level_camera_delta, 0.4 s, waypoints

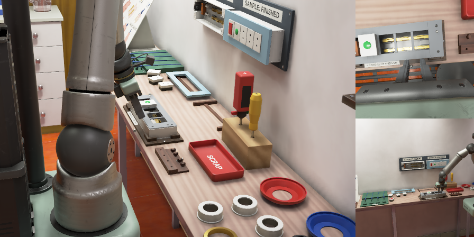R -99 548 1285, 33 94 11, 31 0 -95, 23. Base. Camera 619, 1 40 92, 100 -3 0

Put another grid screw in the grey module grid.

R478539514487499539505 B500500500
